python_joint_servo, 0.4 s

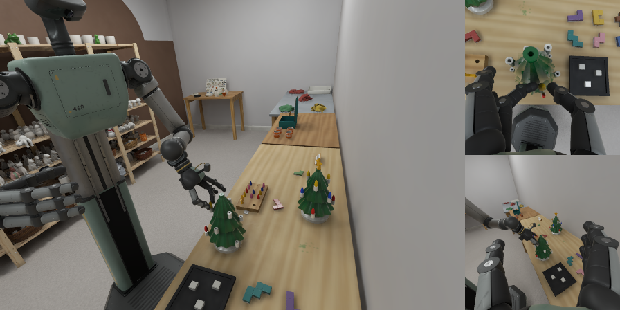R joints 21 63 -7 94 -63 50 132, 534 -281 492, 22 97 -11, 97 -23 -3, 126, tips 0 -75 145, 23 74 147, 0 74 147, -23 74 147. L joints 17 20 -47 110 4 -89 145, 544 85 201, 52 8 -85, 17 -98 2, 15, tips 0 17 145, 23 -81 144, 0 -16 146, -23 -86 142. Torso joints 924. Base. Camera 1010 -387 688, -53 73 -42, 83 55 -9
right.servo_j([0.370, 1.108, -0.120, 1.639, -1.104, 0.872, 2.311])
right.gripper.move(0.126)
right.move_thumb(0.000, -0.075, 0.145)
right.move_index(0.023, 0.074, 0.147)
right.move_middle(0.000, 0.074, 0.147)
right.move_ring(-0.023, 0.074, 0.147)
left.servo_j([0.301, 0.357, -0.820, 1.924, 0.072, -1.551, 2.533])
left.gripper.move(0.015)
left.move_thumb(0.000, 0.017, 0.145)
left.move_index(0.023, -0.081, 0.144)
left.move_middle(0.000, -0.016, 0.146)
left.move_ring(-0.023, -0.086, 0.142)
torso.move(0.924)
base.move(0.000, 0.000, 0.000)

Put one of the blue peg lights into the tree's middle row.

right.servo_j([0.369, 1.108, -0.118, 1.640, -1.104, 0.872, 2.312])
left.servo_j([0.301, 0.367, -0.832, 1.951, 0.077, -1.571, 2.540])
left.gripper.move(0.019)
left.move_thumb(0.000, 0.020, 0.145)
left.move_index(0.023, -0.100, 0.132)
left.move_middle(0.000, -0.018, 0.146)
left.move_ring(-0.023, -0.101, 0.132)
